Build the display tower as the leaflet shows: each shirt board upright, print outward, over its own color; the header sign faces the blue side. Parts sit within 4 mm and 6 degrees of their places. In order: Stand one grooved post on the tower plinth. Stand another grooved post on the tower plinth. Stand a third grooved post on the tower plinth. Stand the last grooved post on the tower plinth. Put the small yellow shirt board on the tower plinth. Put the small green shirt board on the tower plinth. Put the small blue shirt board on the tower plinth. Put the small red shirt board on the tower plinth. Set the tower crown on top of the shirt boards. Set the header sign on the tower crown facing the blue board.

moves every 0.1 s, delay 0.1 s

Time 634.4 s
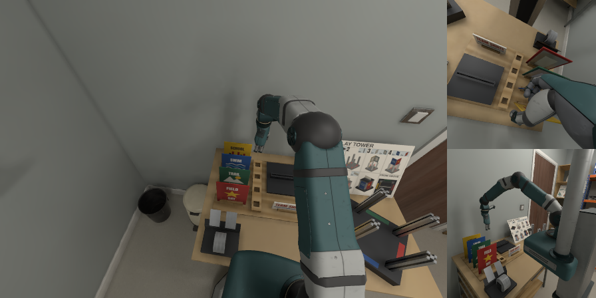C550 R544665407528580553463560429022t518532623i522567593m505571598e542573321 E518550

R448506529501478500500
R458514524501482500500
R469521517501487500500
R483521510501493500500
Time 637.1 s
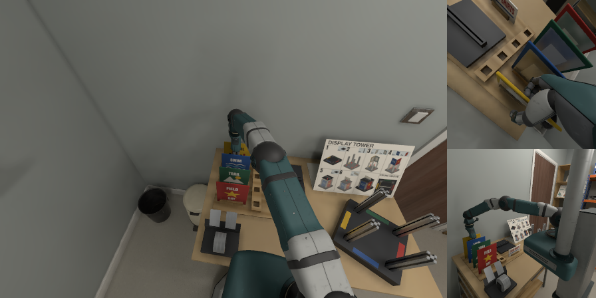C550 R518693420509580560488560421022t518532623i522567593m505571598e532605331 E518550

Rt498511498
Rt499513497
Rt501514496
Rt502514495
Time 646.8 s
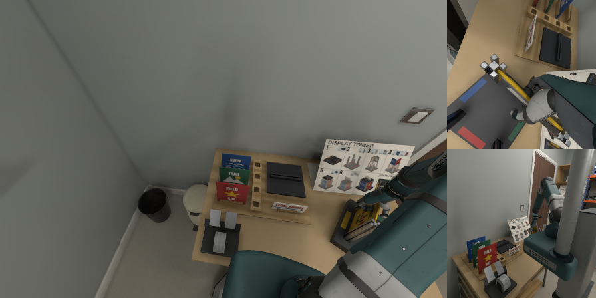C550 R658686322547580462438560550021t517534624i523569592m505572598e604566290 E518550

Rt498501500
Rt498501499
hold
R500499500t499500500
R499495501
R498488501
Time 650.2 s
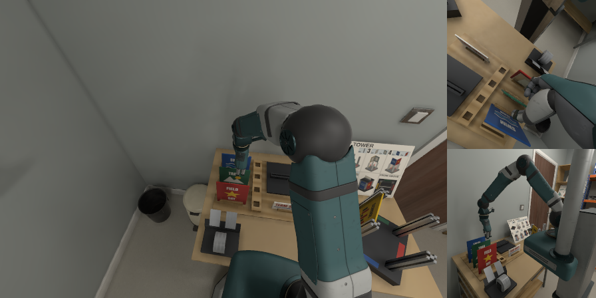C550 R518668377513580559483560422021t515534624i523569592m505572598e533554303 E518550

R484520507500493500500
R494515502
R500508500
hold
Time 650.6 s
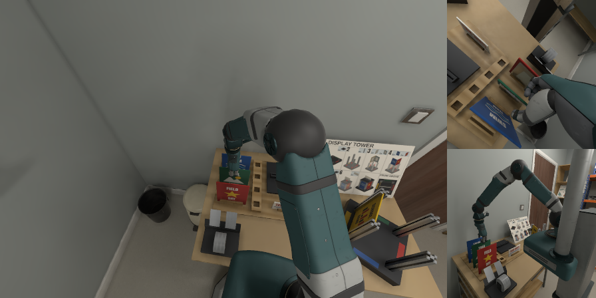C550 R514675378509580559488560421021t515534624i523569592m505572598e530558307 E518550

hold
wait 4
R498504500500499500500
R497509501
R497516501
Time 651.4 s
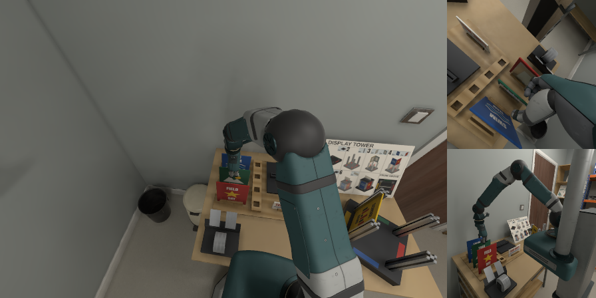C550 R513676378509580559489560421021t515534624i523569592m505572598e529559308 E518550

R497521501
R498524500
R499524500
R500522500
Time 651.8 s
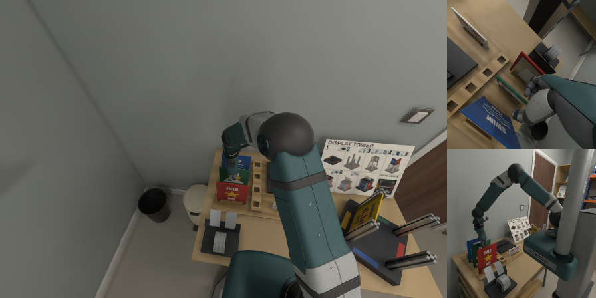C550 R512685379509580559489560421021t515534624i523569592m505572598e528565312 E518550

R501519501
R501514502
R501510502
R500505501
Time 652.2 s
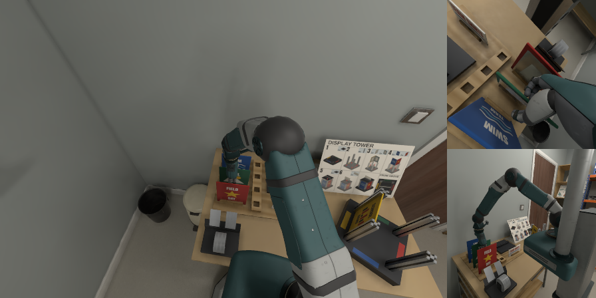C550 R512692379509580559489560421021t515534624i523569592m505572598e527569315 E518550

hold
hold
hold
Rt502513496
Rt502516494
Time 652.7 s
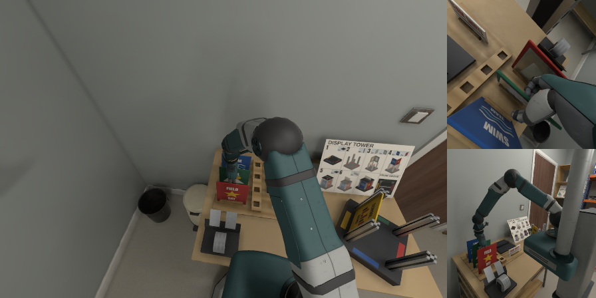C550 R512693380509580559489560421021t515535624i523569592m505572598e527569315 E518550

Rt502516494
Rt503515492
Rt503514492
Rt503513492
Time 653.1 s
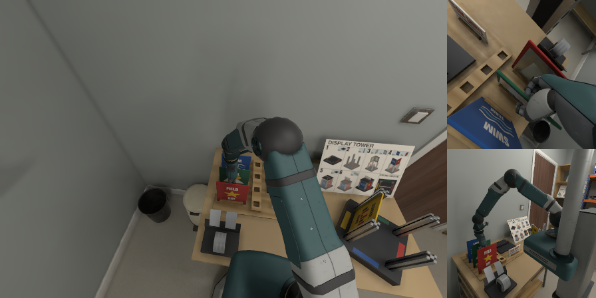C550 R512693380509580559489560421001t518555616i523569592m505572598e527569315 E518550

Rt503512492
Rt503512492
hold
hold
R501494500t502510493
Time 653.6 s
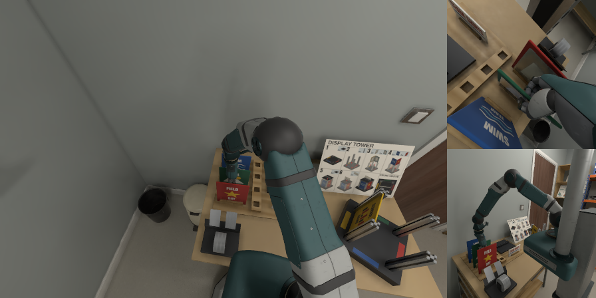C550 R512693380509580560489560421000t519560613i523570592m505573597e527569315 E518550

R501487500
R500474500i500498500m500498500
R500464499500501500500
R505458498500503500500
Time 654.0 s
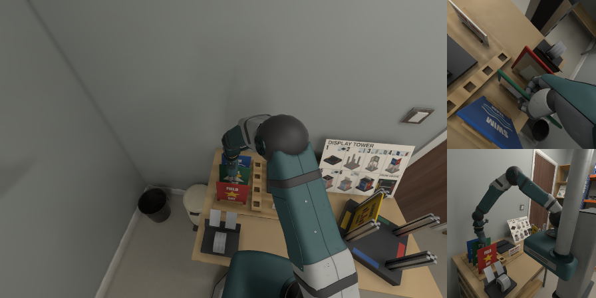C550 R512683380509580560488560421000t519561613i523570592m505573597e528563311 E518550

R513457497500507500500
R529459493499516500500
R544462489499524500500
R555466486500530500500
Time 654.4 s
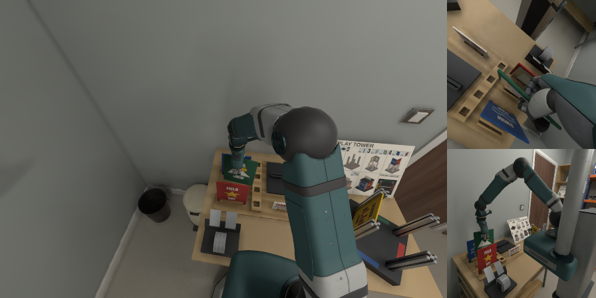C550 R524666377521580556472560425000t519561613i523570592m505573597e536552303 E518550

R560468484500533500500
R561469483499534500500
R561469482499534500500
R560469482500534500500
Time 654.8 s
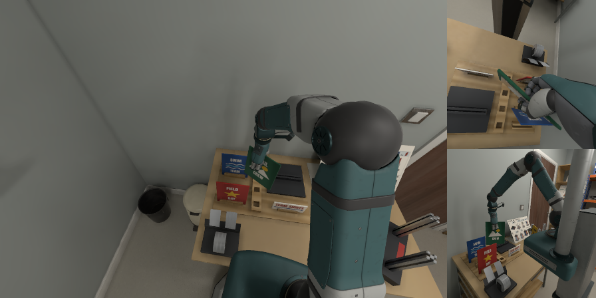C550 R550653369545580541441560447000t519561613i523570592m505573597e547544293 E518550

R560470481500535500500
R560469480499535500500
R559469480499534500500
R558469481500534500500
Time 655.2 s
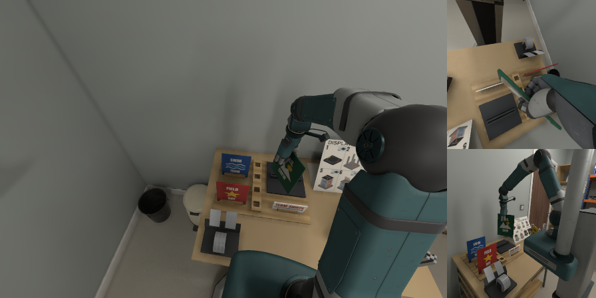C550 R575640360558580514422560481000t519561613i523570592m505573597e555539284 E518550

R557469480500534500500
R557469480500534500500
R556471480500535500500
R555475480500535500500
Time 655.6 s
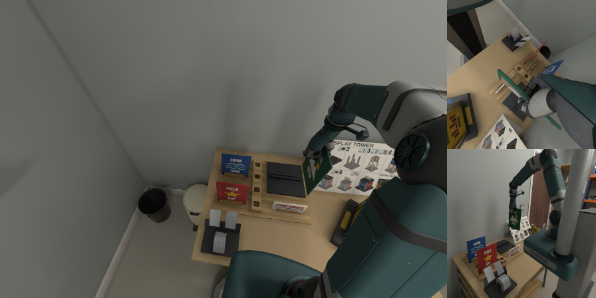C550 R599627350558580485423560520000t519561613i523570592m505573597e561537278 E518550

R555478480500534500500
R554482480500534500500
R553486480500534500500
R553491481500534500500
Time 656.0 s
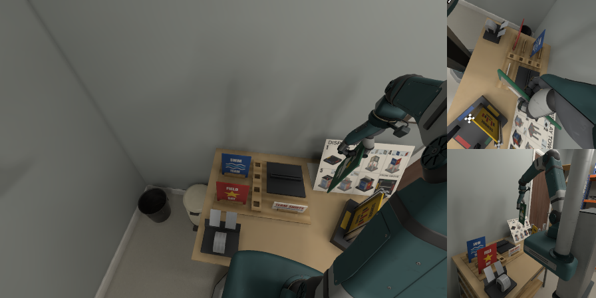C550 R621619341544580459442560555000t519561613i523570592m505573597e569539277 E518550

R552495482500533500500
R551499482500533500500
R551501482500534500500
R551505483500534500500
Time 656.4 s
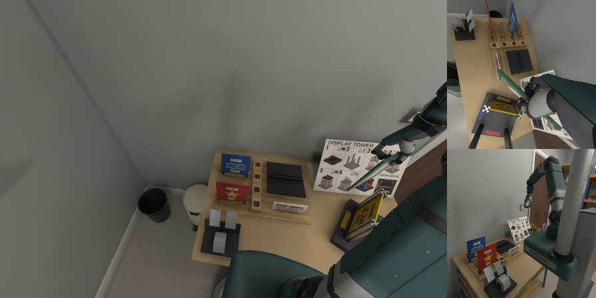C550 R641618332519580443474560576000t519561613i523570592m505573597e581543279 E518550

R550508484500533500500
R550511485500533499500
R550512485500533499500
R550513486500533499500
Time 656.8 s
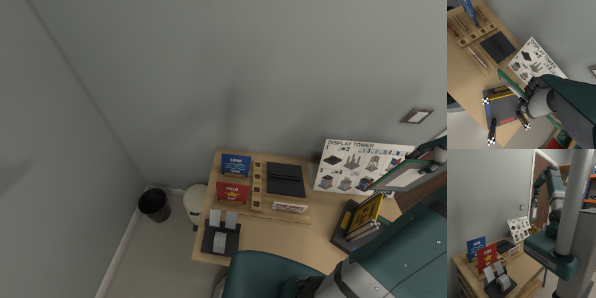C550 R661621326490580440513561579000t519561613i523570592m505573597e595552281 E518550

R548513487500532499500
R542514490500529499500
R534514492500523499500
R523513495500515499500
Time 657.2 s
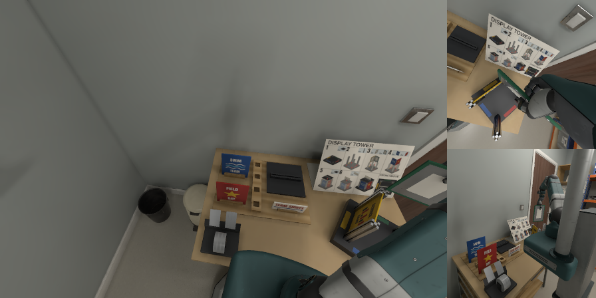C550 R678627321466579450544561566000t519561613i523570592m505573597e608565282 E518550

R513511497500508499500
R505506499
R501502500500501499500
hold
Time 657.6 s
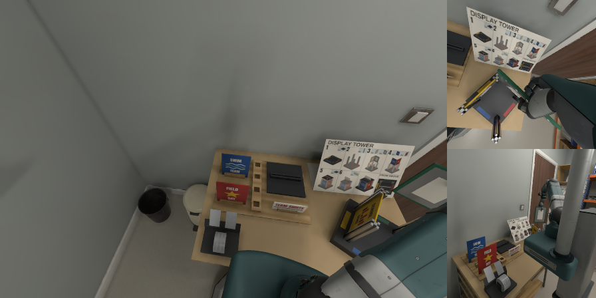C550 R681630320463580453549560563000t519561613i523570592m505573597e611568282 E518550

hold
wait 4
R498503500500500500500
R496506501500501500500
R496508501
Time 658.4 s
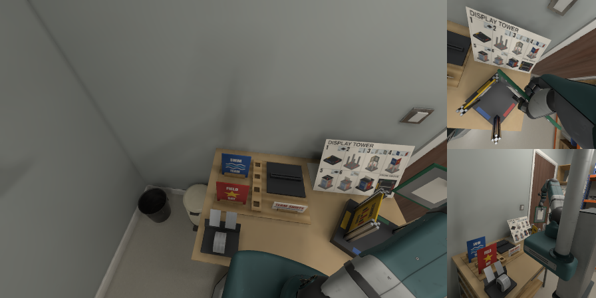C550 R681631321463580453549560563000t519561613i523570592m505573597e611567282 E518550

R498508500
R499509500
R499508500
R500508500
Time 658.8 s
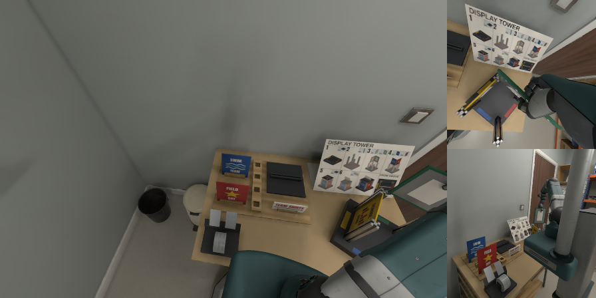C550 R680634321463580453550560563000t519561613i523570592m505573597e610567282 E518550

R500507500
hold
hold
hold
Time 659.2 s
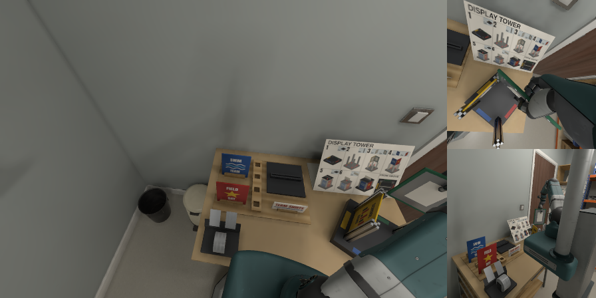C550 R680637321463580453550560563000t519561613i523570592m505573597e611567282 E518550

hold
R501505501
R502511501
R502516501
R502520502
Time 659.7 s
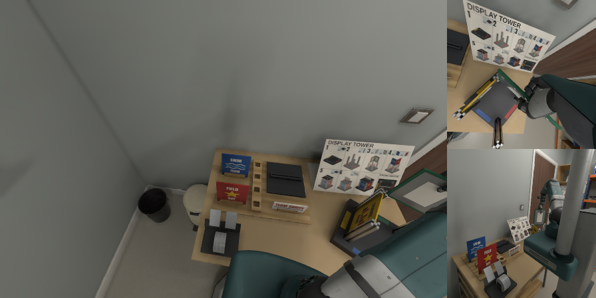C550 R680640321463580453550560563000t519561613i523570592m505573597e612569283 E518550

R501526501
R501530501
R501533500
R500536500
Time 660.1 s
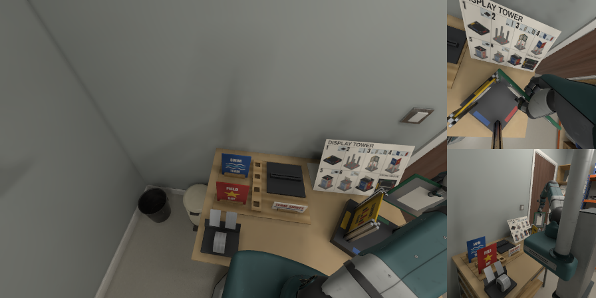C550 R681651321462580453550560562000t519561613i523570592m505573597e614572284 E518550

R500537500
R500537500t506509493
R500536500
R500537500
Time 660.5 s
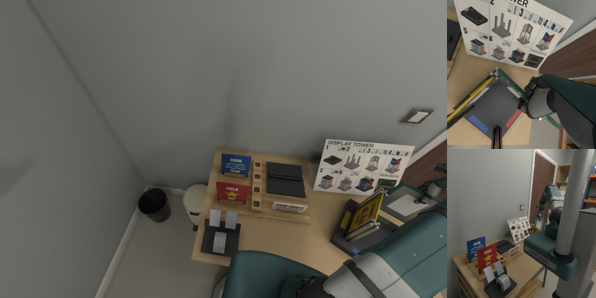C550 R681666321462580453550560562000t521560613i523570592m505573597e616578285 E518550

R500535500t505509493
R500532501
R500524501
R499517500
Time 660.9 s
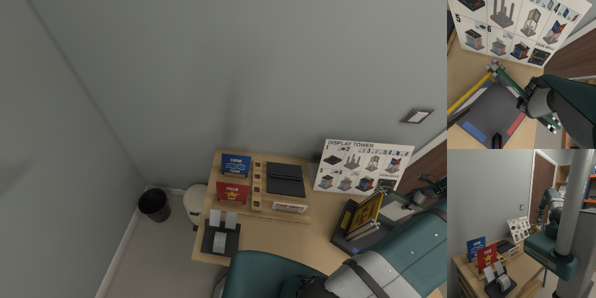C550 R681681322462580453550560562000t523560613i523569592m505573597e619585287 E518550

R500512500
R500509500
R500504500
hold
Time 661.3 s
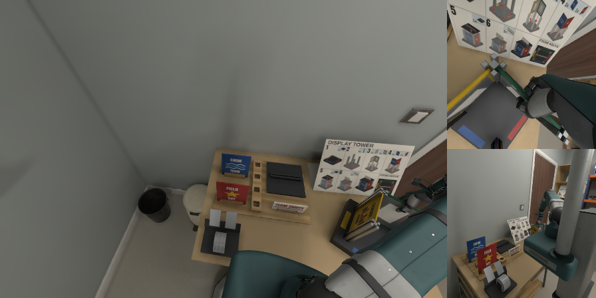C550 R681685322463580453550560563000t523560613i523569592m505572597e620587287 E518550

hold
hold
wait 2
Rt502485508i500499500
Rt503485508
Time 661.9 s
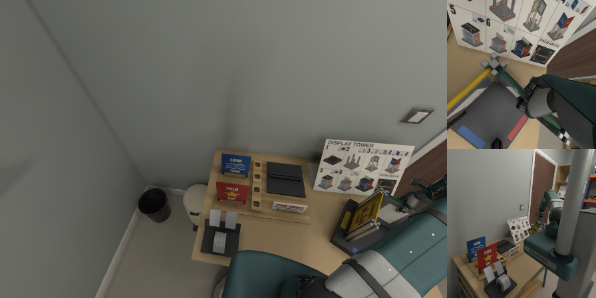C550 R681685322463580453550560563000t523559614i523569592m505572597e620586287 E518550

Rt503484508
Rt501484506i500501500m500501500
R500500500t499488504
Rt498490502
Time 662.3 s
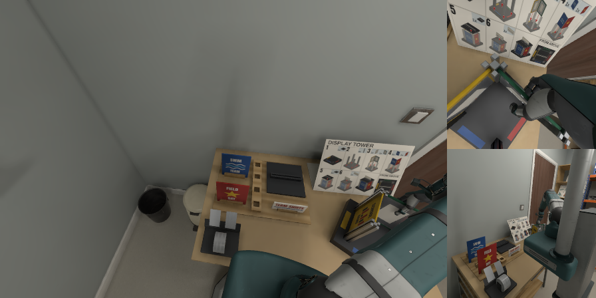C550 R681685322463580453550560563017t525538624i523569592m505572597e620586287 E518550

Rt494494501
Rt493497500
Rt495500500
Rt496501500
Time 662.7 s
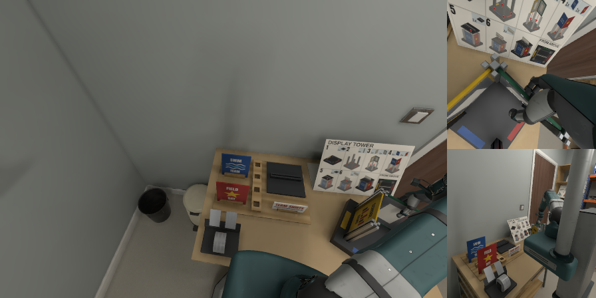C550 R681686322463580453550560563022t518533624i523569592m505573597e620586287 E518550

Rt497502499
hold
R500499500
R501495501t499501500
R502487502
R501474502
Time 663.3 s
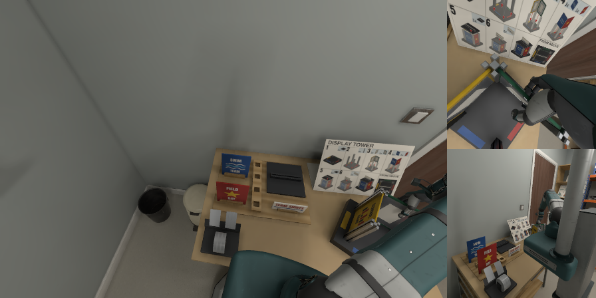C550 R681684322463580453550560563021t516535624i523569592m505573597e619586287 E518550

R499462501
R491452503
R480451508500498500500
R462467516500496501500
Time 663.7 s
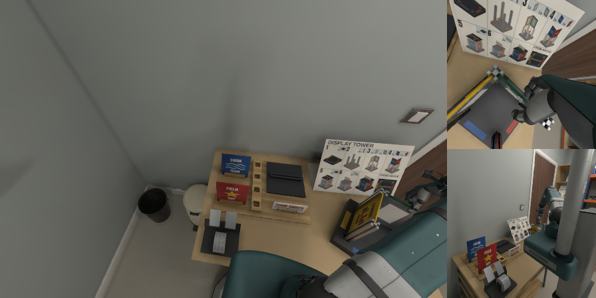C550 R679667323463580453550560563020t515536624i523569592m505573597e613574286 E518550

R447487523499495501500
R440499526499495501500
R439501526500495500500
R438501525500495500500
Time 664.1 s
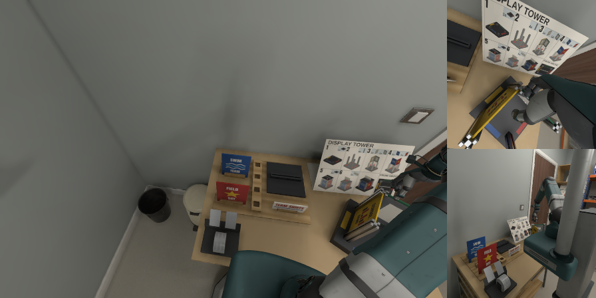C550 R657662332466580450545560566020t515536624i523569592m505573597e600561289 E518550

R438502525500495500500
R439502526500494500500
R439502526500494500500
R439502525499495501500
